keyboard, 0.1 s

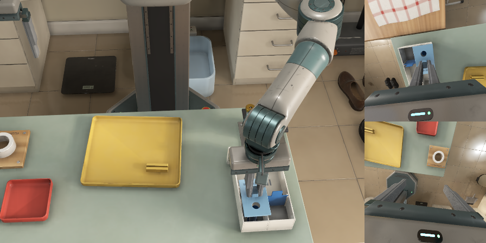R -450 812 906, 0 100 0, -100 0 -4, 128. L 177 984 597, 5 100 3, -100 5 -6, 15. Camera 1082, 0 77 64, 100 0 0

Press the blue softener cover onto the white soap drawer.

L> f1 x15
